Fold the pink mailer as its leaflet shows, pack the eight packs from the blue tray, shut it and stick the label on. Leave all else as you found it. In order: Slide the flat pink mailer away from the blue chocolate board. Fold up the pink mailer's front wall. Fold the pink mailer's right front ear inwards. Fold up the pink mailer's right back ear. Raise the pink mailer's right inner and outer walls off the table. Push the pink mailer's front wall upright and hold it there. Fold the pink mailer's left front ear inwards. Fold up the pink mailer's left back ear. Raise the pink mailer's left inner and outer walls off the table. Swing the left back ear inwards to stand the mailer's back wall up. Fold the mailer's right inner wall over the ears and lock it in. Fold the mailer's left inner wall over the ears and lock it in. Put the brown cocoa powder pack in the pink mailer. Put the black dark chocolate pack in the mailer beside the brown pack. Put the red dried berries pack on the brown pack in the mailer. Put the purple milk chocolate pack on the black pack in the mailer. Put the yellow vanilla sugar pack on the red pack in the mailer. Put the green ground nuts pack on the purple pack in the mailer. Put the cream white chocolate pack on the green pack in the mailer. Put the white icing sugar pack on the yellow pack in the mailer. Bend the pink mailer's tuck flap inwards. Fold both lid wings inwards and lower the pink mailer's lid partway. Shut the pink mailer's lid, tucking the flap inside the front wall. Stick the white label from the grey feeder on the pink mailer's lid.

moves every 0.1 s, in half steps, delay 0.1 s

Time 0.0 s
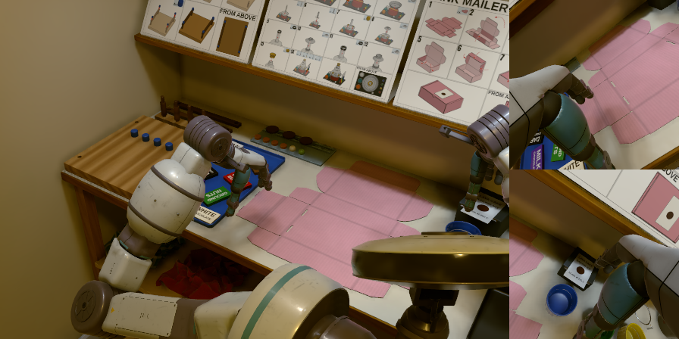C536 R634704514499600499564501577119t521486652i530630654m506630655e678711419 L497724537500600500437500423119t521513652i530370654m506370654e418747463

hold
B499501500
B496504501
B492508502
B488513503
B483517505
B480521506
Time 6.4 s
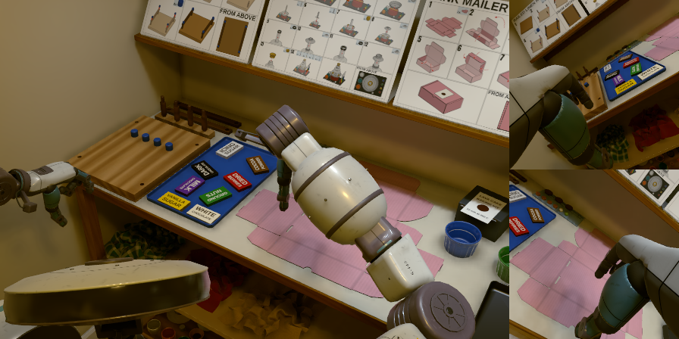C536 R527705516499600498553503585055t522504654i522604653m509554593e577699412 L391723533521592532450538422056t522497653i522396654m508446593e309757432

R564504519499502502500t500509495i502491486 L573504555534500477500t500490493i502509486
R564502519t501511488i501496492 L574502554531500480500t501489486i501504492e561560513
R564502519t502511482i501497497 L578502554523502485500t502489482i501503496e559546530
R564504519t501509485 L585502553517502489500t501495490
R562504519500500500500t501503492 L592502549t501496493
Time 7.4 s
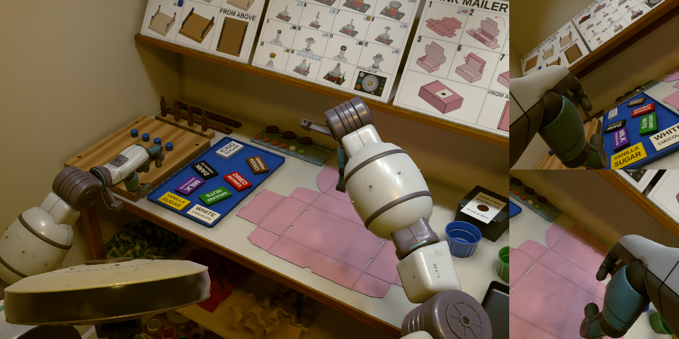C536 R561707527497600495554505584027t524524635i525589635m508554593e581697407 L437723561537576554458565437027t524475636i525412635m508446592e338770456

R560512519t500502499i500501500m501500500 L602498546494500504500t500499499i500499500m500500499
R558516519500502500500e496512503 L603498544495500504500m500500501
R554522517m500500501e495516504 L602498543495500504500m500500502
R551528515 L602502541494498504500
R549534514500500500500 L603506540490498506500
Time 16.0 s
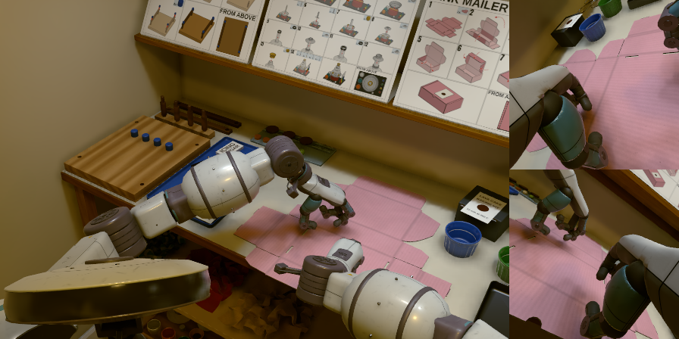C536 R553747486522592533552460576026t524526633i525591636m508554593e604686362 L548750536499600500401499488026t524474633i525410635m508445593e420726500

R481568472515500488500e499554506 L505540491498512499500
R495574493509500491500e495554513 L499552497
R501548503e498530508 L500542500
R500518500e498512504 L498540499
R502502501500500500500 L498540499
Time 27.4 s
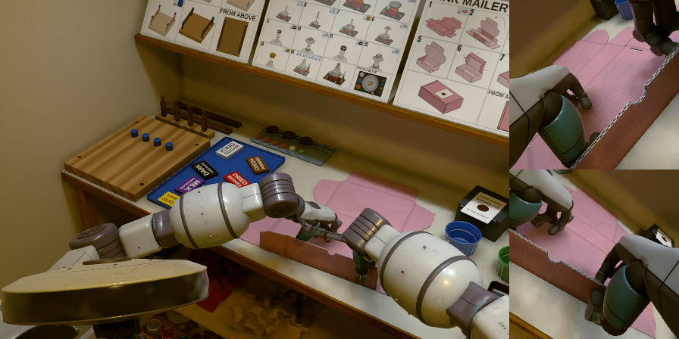C536 R567749493500600500548500588000t524544632i528568632m508556579e603678364 L543757525503600502423504436030t525475634i524405638m508446593e410735497

R502508501t502514494 L498530499497500505500t500499499i500502500
R500508500 L496556498495500509500
R498508499 L496562495495502511500i500503500
L495560497i500505502
Li500507503
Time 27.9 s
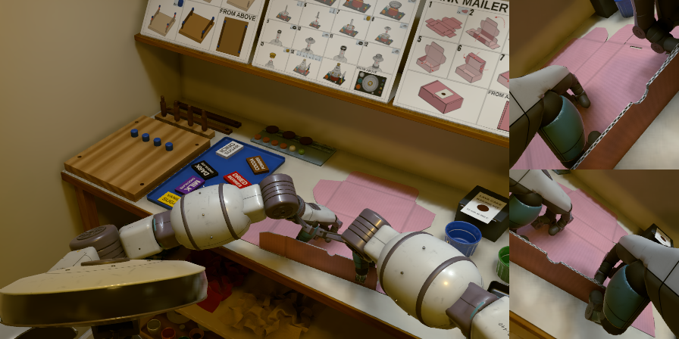C536 R567749492500600500548500588000t525545633i528569633m508556579e603678364 L542758525502600501423503436028t524473632i524403633m508446593e410736497

Ri502488494 Lt499501502i500508503
Li501509504
R501510503 L496558495t499501503i501510504
R498510499 L494558490i501511504 B502502500
R496510495 L492560485495502509500t499500503i501512504 B505503499
R496510494 L492560485i501511504 B507504498
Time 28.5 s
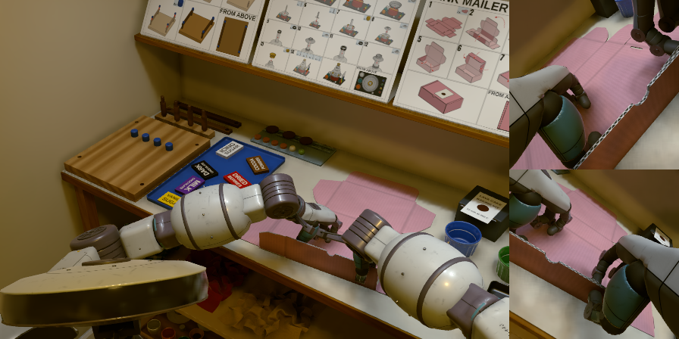C536 R567749492500600501549499587000t526544633i531569634m508556579e603678364 L542758525502600501423502436028t524474632i524406634m508446593e410736497

R497510489 L491560482t500501503 B508505498
R497510485 L491560478t500500503 B509507498
R497510483499496502500 L490560472496500507500e489516495 B511507498
R496510482 L488560471i500505504 B512508498
R495510479 L488560471i500504504 B513508498
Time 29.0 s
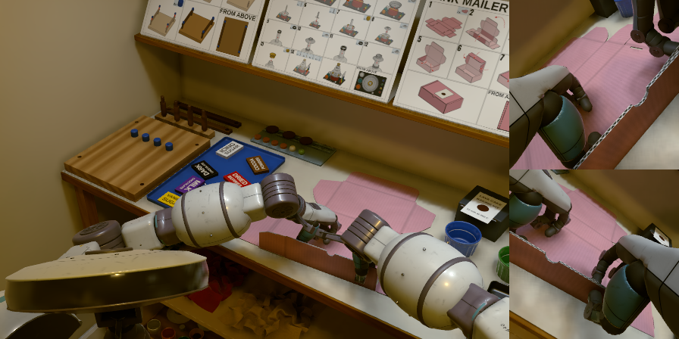C536 R567749492501600501549499587000t526544633i531569634m508556579e604679364 L543758525502600500423502436025t523474633i525412634m508446593e411737503

R495510479 L488560471i500503504 B513509497
R494510481497496501500 L488560471t501501503 B513509497
R494510481e504492479 L489560474498500508500i500502504 B512508497
R493510483e503492481 L489560474t501501503 B511507498
R495510484 L490562477i499501504 B511507498
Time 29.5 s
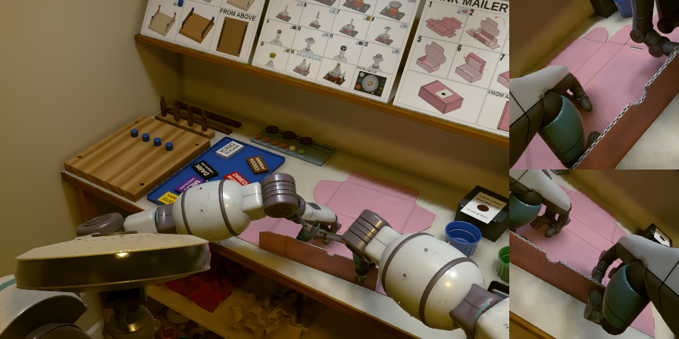C536 R567749492500600501549499587000t526544633i531569634m508556579e606679365 L542758525502600501423502436024t524474633i525412635m508446593e411738511

R496510487t501513494i499487492 L490562479i499501504 B510506498
R496510491497496501500 L490562484i499500505 B508505498
R498510495 L493560487 B506504499
R499510497 L493562492i499499505 B504503499
Lt502502503
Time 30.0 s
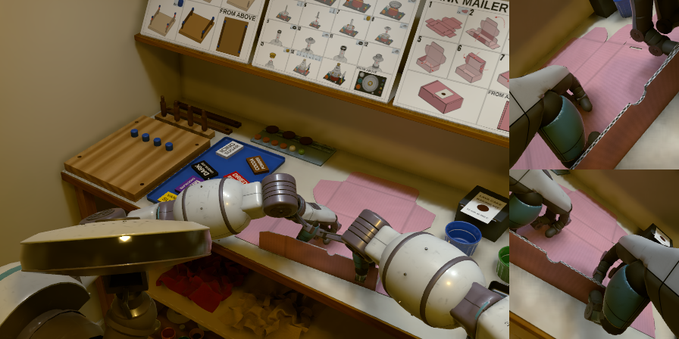C536 R567749492500600501549499587000t525544633i530569634m508556579e606679366 L542758525502600501423502436024t524473633i525412635m508446593e411738516

R500510504 L496562500496500507500i499498505
Li499497505
hold
Li499496505
hold
Li499496505
Lt502503503i498495505
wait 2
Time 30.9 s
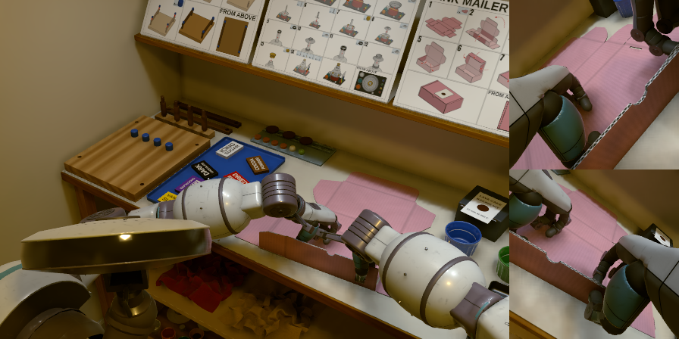C536 R567749492500600501549499587000t525544633i530569634m508556579e606679366 L542758525502600500423501436024t524473633i525411634m508446593e411738517

R504506509500500500500t502508496i500491494 L504516506500500500500i498494506
R506506510t501502499i500498499 L504524506t502504503
R504506509t500499500i500501500 L502538505499500502500
R504506506 L499546502t501501501i499493503
R504504509t500499500i500502500 L499548502
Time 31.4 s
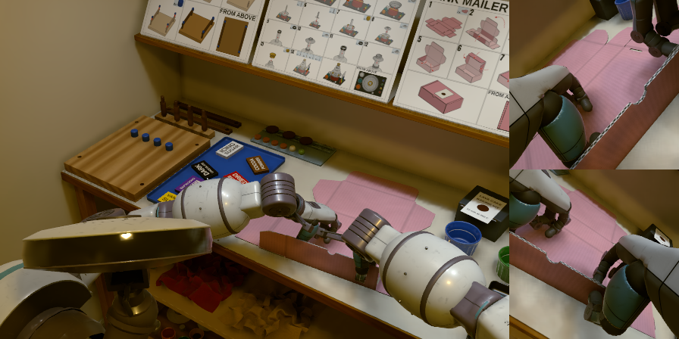C536 R568749493500600501549499587000t525543633i530569634m508556579e606679366 L543757525504600500423503436026t525475634i525411636m508446593e410739517

R506500510 Li499493503
R506484510t500497500i500504500 L501546503t500501501
R508466511t500494501i499510501m500499505
R511460513499496502500t500490501i497515501m500498509 Li499494503
R518468514497490501500t499490499i496514501m500498509e500482491
